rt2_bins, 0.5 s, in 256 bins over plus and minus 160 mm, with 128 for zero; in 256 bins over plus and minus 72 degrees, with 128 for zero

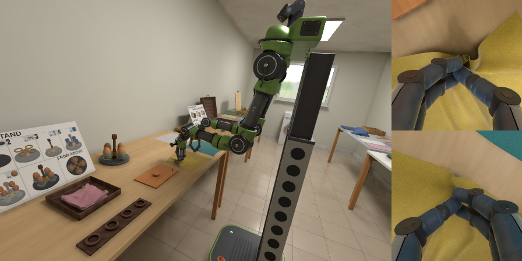R 542 -115 859, -2 -1 -100, -87 -48 2, 0, tips 0 -3 145, 12 3 146, -12 4 146. L 545 111 859, -1 0 -100, 88 -48 -1, 0, tips 0 5 145, 12 -2 146, -12 -3 147. Base. Camera 2 1130 1381, 39 -88 -26, -90 -43 11

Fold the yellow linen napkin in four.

0 127 128 127 128 128 126 189 128 106 129 128 151 130 128 150 130 128 128 128 128 128 128 255 128 128 128 128 128 128 128 128 128 128 128 128
